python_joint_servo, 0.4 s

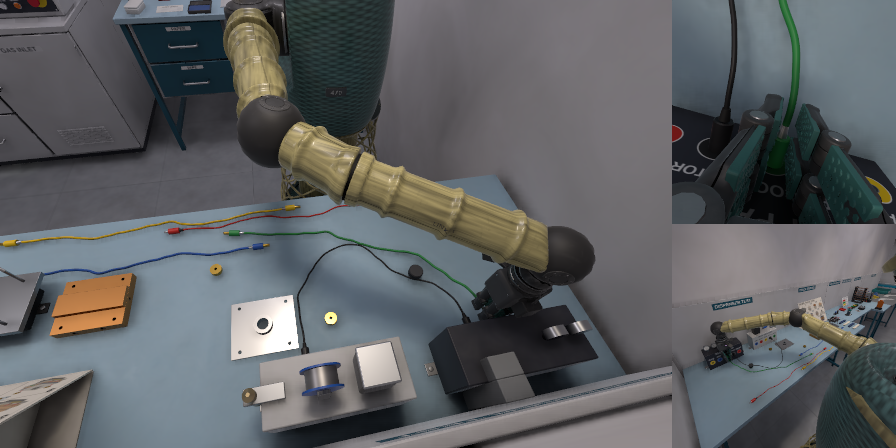R joints 97 -4 79 62 -78 -84 59, 824 261 71, 0 -1 -100, -9 100 -1, 14. Torso joints 608. Base. Camera 1010 -97 692, -56 8 -82, 10 99 3
arm.servo_j([1.692, -0.067, 1.375, 1.076, -1.369, -1.461, 1.029])
arm.gripper.move(0.014)
torso.move(0.608)
base.move(0.000, 0.000, 0.000)

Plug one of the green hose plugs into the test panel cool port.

arm.servo_j([1.693, -0.069, 1.374, 1.076, -1.370, -1.460, 1.029])
arm.gripper.move(0.028)
